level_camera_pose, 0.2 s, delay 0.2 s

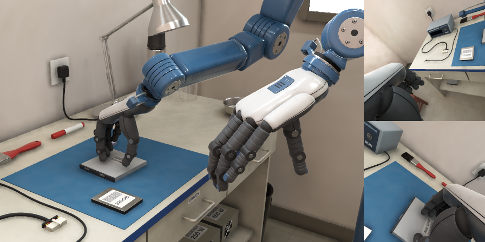R -151 523 1105, 0 100 0, -84 0 54, 57, tips 24 42 175, 29 117 181, 6 123 178, -18 133 173, -40 134 152. L 153 365 740, 0 100 0, 97 0 24, 136, tips 21 15 175, 30 -148 177, 6 -149 178, -18 -150 173, -40 -147 146. Camera 562, 1 35 94, 100 -3 0
R462631526500600500416500554057t500500500i500500500m500500500r500500500l500500500 L538591435500600500597500524136t500500500i500500500m500500500r500500500l500500500

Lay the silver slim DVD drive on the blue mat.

R463632526500600499415500553083t498472502i501501497m500495500r500487500l500491502
